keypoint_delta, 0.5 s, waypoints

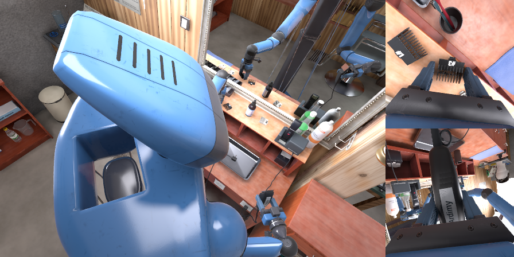R 408 984 283, -12 33 94, -99 0 -13, 52. L 239 1083 977, 0 100 0, -98 0 18, 64. Base. Camera 2095, 6 83 56, 100 -7 0

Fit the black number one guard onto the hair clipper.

R499499500491500498511500501 L512462487514501525506498495 B500500500
